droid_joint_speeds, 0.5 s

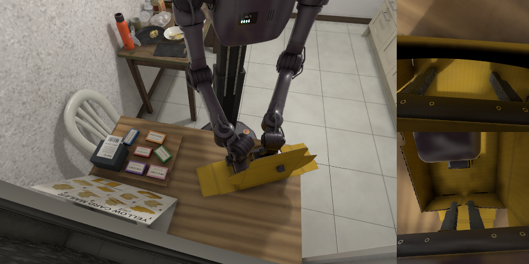R joints 9 -3 -5 81 -34 -95 -53, 465 -130 73, -6 -1 -100, 100 5 -6, 18. L joints 12 -7 -32 67 14 -75 20, 473 3 16, 11 0 -99, 3 -100 0, 100. Torso joints 908. Base. Camera 804 -309 906, -55 6 -83, 18 98 -5

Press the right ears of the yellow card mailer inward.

[-0.10, 0.13, -0.13, 0.13, 0.02, 0.22, 0.09, 0.82, 0.00, 0.00, 0.00, 0.00, 0.00, 0.00, 0.00, 0.09, 0.000, 0.000, 0.000, 0.000]
